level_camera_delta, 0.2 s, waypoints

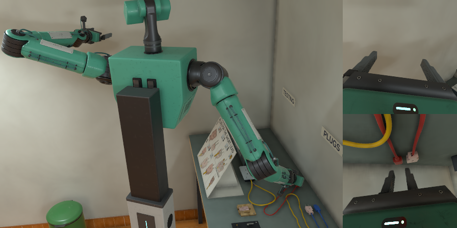R 582 1119 1487, 55 57 61, -74 0 67, 27. L -423 370 1944, 41 7 91, 88 22 -41, 110. Base. Camera 1165, -3 42 91, 100 7 0

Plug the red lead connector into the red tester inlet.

R490510487500499500500 L500500500 B500500500
